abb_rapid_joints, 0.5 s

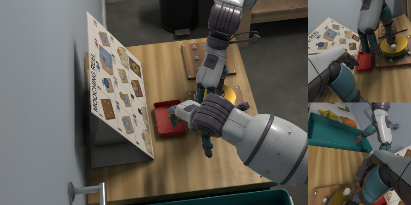R joints 137 -4 -87 85 91 -57 16, 613 416 116, 0 -1 -100, 24 97 -1, 42, tips 29 29 153, 34 91 155, 9 91 154. L joints 3 89 49 100 110 -73 -29, 632 566 120, 0 0 -100, -78 63 0, 119, tips 21 14 152, 30 -129 154, 5 -130 154. Torso joints 271. Camera 400 1415 1311, 24 -60 -76, -95 -30 -6
T_ROB_R: MoveAbsJ [137.5,-4.1,-87.2,84.6,91.3,-57.5,15.9], vmax, fine, tool0;
T_ROB_R: g_MoveTo 41.5;
T_ROB_R: Set_thumb [28.8,28.8,152.8];
T_ROB_R: Set_index [33.8,91.0,154.5];
T_ROB_R: Set_middle [9.3,90.6,154.0];
T_ROB_L: MoveAbsJ [3.1,89.2,49.2,99.9,109.9,-73.2,-29.3], vmax, fine, tool0;
T_ROB_L: g_MoveTo 119.0;
T_ROB_L: Set_thumb [21.2,14.4,151.6];
T_ROB_L: Set_index [29.9,-129.5,153.6];
T_ROB_L: Set_middle [5.4,-130.2,154.3];
Set_torso [271.1];

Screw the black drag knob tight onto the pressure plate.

T_ROB_R: MoveAbsJ [135.9,0.6,-85.7,90.1,92.8,-58.0,10.4], vmax, fine, tool0;
T_ROB_R: g_MoveTo 46.7;
T_ROB_R: Set_thumb [18.5,23.0,153.5];
T_ROB_R: Set_middle [9.3,90.0,154.0];
T_ROB_L: MoveAbsJ [3.2,89.0,49.3,100.0,109.8,-73.3,-29.3], vmax, fine, tool0;
T_ROB_L: Set_thumb [22.0,14.8,151.5];
T_ROB_L: Set_index [29.8,-129.2,153.2];
T_ROB_L: Set_middle [5.5,-130.3,154.3];
Set_torso [272.0];
